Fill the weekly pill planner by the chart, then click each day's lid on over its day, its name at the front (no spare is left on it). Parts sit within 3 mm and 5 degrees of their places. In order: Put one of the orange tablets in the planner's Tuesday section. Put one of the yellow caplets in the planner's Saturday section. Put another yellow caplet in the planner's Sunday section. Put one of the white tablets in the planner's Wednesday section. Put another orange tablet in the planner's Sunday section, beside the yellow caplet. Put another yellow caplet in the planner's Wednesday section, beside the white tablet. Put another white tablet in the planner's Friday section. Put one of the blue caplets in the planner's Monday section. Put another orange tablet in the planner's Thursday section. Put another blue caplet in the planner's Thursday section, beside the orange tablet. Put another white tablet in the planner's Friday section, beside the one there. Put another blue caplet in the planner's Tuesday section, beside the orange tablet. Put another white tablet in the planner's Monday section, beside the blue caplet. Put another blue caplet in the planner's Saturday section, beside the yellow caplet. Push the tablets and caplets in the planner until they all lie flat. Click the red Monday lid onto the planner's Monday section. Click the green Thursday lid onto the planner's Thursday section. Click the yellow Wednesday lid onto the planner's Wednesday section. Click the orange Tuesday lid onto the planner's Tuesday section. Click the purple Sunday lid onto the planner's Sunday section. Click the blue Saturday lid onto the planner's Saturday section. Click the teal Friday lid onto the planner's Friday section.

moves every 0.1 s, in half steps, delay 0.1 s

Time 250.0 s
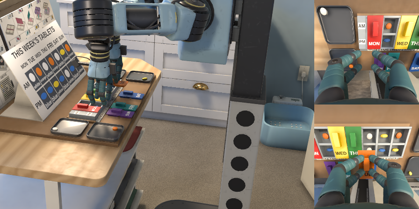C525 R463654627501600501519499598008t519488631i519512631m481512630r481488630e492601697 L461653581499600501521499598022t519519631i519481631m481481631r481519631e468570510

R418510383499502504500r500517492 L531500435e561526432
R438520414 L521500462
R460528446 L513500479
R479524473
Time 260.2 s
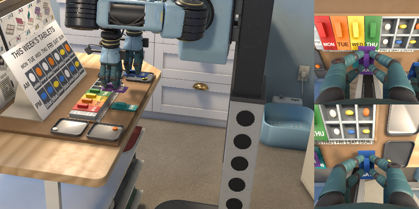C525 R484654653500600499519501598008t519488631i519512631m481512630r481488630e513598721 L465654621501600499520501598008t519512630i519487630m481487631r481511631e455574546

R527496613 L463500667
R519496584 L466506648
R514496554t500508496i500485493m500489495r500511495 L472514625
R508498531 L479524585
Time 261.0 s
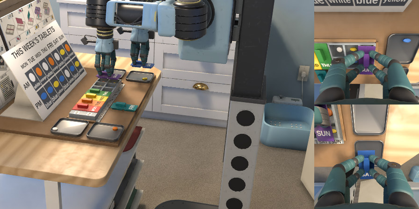C525 R488653674500600500519500598009t519487630i519512631m481512630r481488630e537589732 L457659655501600499520501598008t519512630i519487630m481487631r481511631e463583581

hold
L502500498502500502500
hold
hold
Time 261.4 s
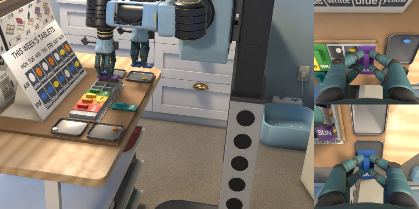C525 R488653674500600500519500598009t519487631i519512631m481512630r481488630e537589732 L457659655500600500520500598008t519512630i519487630m481487631r481511631e463584581

hold
hold
hold
R501498496
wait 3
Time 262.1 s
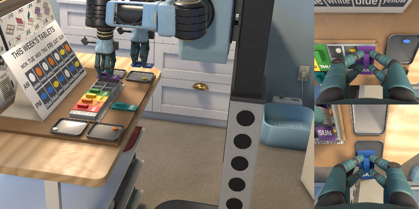C525 R488653674500600500519500598009t519487631i519512631m481512630r481488630e537589732 L457659655500600501520499598008t519512630i519487630m481487631r481511631e463584581

hold
L502504498498496500500
L502510498498494498500
L502514498
L502516498500496500500
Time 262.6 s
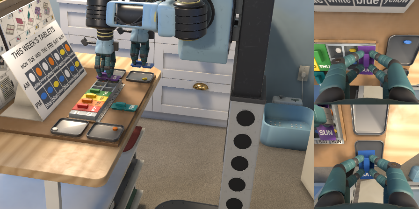C525 R488653674500600500519500598009t519487631i519512631m481512630r481488630e536589732 L457660655500600500518500598008t519512630i519487630m481487631r481511631e463584581

L502516498
L502518498
R502498498 L502520498
L502520498
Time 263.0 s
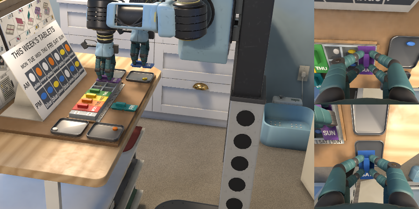C525 R488653674500600500519500598009t519487631i519512631m481512630r481488630e536589732 L457663655500600500517500599008t519512630i519487630m481487630r481511630e464585582

hold
hold
L502508498
L502500498
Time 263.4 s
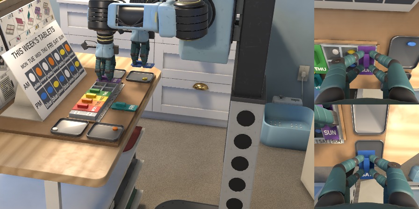C525 R488653673500600500519500598009t519487631i519512631m481512630r481488630e536589732 L457663655500600500517500599008t519512630i519488630m481488630r481511630e464586582

L502494498
L501490496
hold
hold
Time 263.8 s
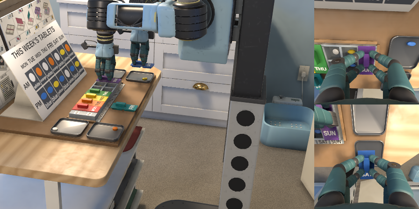C525 R488653674500600500519500598009t519487631i519512631m481512630r481488630e536589732 L457663655500600500517500599008t519512630i519488630m481487630r481511630e464586582

L502494498
hold
hold
L502502498t500492497i500513495m500513494r500487494
L502506498t500497499i500505498m500505498r500495498
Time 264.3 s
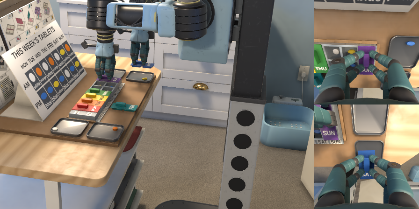C525 R488653674500600500519500598009t519487631i519512631m481512630r481488630e536589732 L457662655500600500517500599008t519512630i519487630m481487630r481511630e464585582

Lt500501500i500499500m500499500r500501500
L502504498t500503500i500497500m500497500r500503500
Lt500504500i500496500m500496500r500504500
L502500498
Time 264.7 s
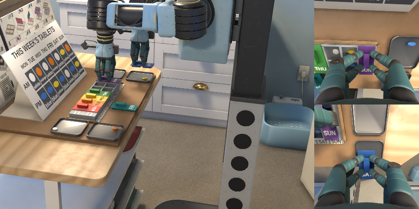C525 R488653674500600500519500598009t519487631i519512631m481512630r481488630e536589732 L457663655500600500517500599013t519515630i519485630m481485631r481514631e464586582

L502496498t500501500i500499500m500498500
L502492498
L502482498r500502500
L501470496t500501500i500499500m500499500r500503500
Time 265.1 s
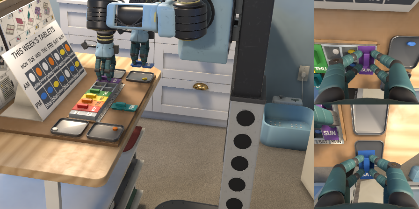C525 R488653674500600500519500598009t519487631i519512631m481512630r481488630e536589732 L457663655500600500517500599017t519516630i519483630m481483631r481516630e464586582

L507458482t500502500i500498500
R499498496 L513452461t500502501
R494498491 L525460426m500499501r500501501
R485498482 L538474394500502500500i500499501
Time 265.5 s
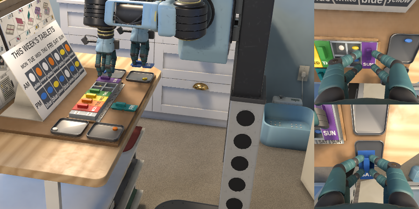C525 R488653674500600500519500598009t519487631i519512631m481512630r481488630e536589732 L458657652500600500517500599020t519518631i519482630m481482631r481518630e462582579

R465500466 L548488363m500499500
R444500449 L557494345
R420502427502502500500 L560498337498502498500
R400502410 L560502337498504498500e494476365
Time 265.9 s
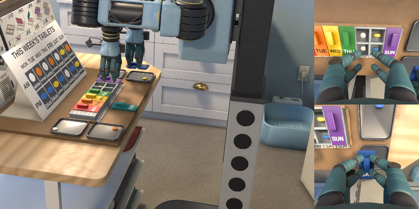C525 R482653669500600500519500598009t519487631i519512631m481512630r481488630e530591730 L465654632499600501518499598022t519519631i519481631m481481631r481519631e456577562

R388502398t499510496i501483492m501487494r501512495e363530417 L555512354e503482382
R383502395500502502500i501482491m501486493r501514494e371522407 L547524378497502496500
R395510403t499512495i501480490m501484492r501516493 L534530417
R412518420t500513495i501479490m501483492r501516493 L522532451
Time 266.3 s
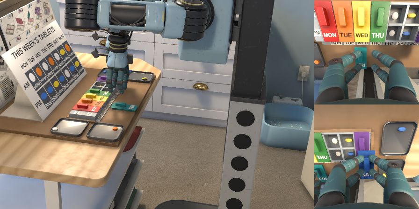C525 R465654654501600501520499598008t518487631i519512631m481512630r481488630e509597718 L472656610499600501519499598022t519519631i519481631m481481631r481519631e456574542

R439526446i501480490m501483492r501516492 L512524477
R464526468i501480490m501483492r501516492
R483520485 L504506497
hold
